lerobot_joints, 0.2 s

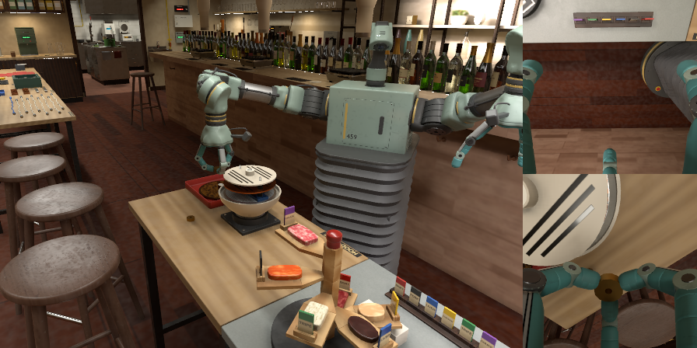R joints 113 56 -105 98 -114 113 -167, 489 -346 989, 0 0 -100, 99 -16 0, 21, tips 0 -19 132, 15 9 131, -16 9 131. L joints 127 44 -108 71 -119 135 -115, 527 363 1141, 0 0 -100, 0 -100 0, 142, tips 0 82 147, 71 -41 147, -71 -41 147. Torso joints 305. Base. Camera 1375 259 1411, -82 -43 -37, -46 89 0
{"right_j1.pos": 112.6, "right_j2.pos": 56.1, "right_j3.pos": -104.7, "right_j4.pos": 98.1, "right_j5.pos": -114.4, "right_j6.pos": 112.6, "right_j7.pos": -166.7, "right_grip.pos": 15, "right_thumb_x.pos": 0.0, "right_thumb_y.pos": -19.3, "right_thumb_z.pos": 131.9, "right_index_x.pos": 15.2, "right_index_y.pos": 9.4, "right_index_z.pos": 131.1, "right_middle_x.pos": -15.9, "right_middle_y.pos": 8.9, "right_middle_z.pos": 131.3, "left_j1.pos": 126.6, "left_j2.pos": 44.3, "left_j3.pos": -107.8, "left_j4.pos": 70.5, "left_j5.pos": -119.1, "left_j6.pos": 135.3, "left_j7.pos": -115.3, "left_grip.pos": 100, "left_thumb_x.pos": 0.0, "left_thumb_y.pos": 82.0, "left_thumb_z.pos": 146.6, "left_index_x.pos": 71.1, "left_index_y.pos": -41.0, "left_index_z.pos": 146.5, "left_middle_x.pos": -71.1, "left_middle_y.pos": -41.0, "left_middle_z.pos": 146.5, "t1.pos": 304.6, "forward.pos": 0.0, "left.pos": 0.0, "turn_left.pos": 0.0}

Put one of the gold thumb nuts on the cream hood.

{"right_j1.pos": 114.4, "right_j2.pos": 55.0, "right_j3.pos": -102.2, "right_j4.pos": 109.2, "right_j5.pos": -111.5, "right_j6.pos": 113.3, "right_j7.pos": -167.1, "right_grip.pos": 4, "right_thumb_x.pos": 0.0, "right_thumb_y.pos": -11.4, "right_thumb_z.pos": 127.7, "right_index_x.pos": 5.8, "right_index_y.pos": 3.9, "right_index_z.pos": 125.2, "right_middle_x.pos": -6.5, "right_middle_y.pos": 2.5, "right_middle_z.pos": 125.3, "left_j1.pos": 126.6, "left_j2.pos": 44.3, "left_j3.pos": -107.7, "left_j4.pos": 70.5, "left_j5.pos": -119.1, "left_j6.pos": 135.3, "left_j7.pos": -115.2, "left_grip.pos": 100, "left_thumb_x.pos": 0.0, "left_thumb_y.pos": 82.0, "left_thumb_z.pos": 146.6, "left_index_x.pos": 71.1, "left_index_y.pos": -41.0, "left_index_z.pos": 146.5, "left_middle_x.pos": -71.1, "left_middle_y.pos": -41.0, "left_middle_z.pos": 146.5, "t1.pos": 304.6, "forward.pos": 0.0, "left.pos": 0.0, "turn_left.pos": 0.0}
